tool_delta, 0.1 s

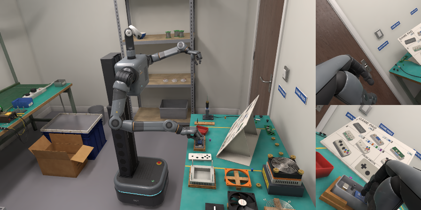R 198 869 1237, 51 86 -5, 84 -51 -19, 0, tips 23 44 81, 24 49 124, 6 44 75, -13 40 67. L 311 555 1936, 31 90 -30, -78 42 47, 7, tips 16 -29 124, 25 -63 125, 6 -44 75, -13 -40 67. Base. Camera 910, -3 44 90, 100 8 0

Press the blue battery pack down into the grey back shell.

R509497500500500500500t500500500i500498499m500500500r500499501 L500501500500500500501t500500500i500501500m500500500r500500500 B500500500
